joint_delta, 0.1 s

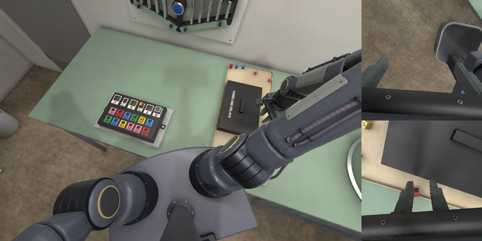R joints 59 15 5 125 -29 27 -114, 229 -450 85, 0 1 -100, 100 -10 0, 25. L joints -7 -30 -33 106 -34 92 -20, 171 460 357, 0 0 -100, 10 -99 0, 110. Torso joints 573. Base. Head -15 66. Camera 28 -15 744, 39 -10 -91, -26 -97 0

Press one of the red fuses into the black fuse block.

R572535502457520487387500 B500500500
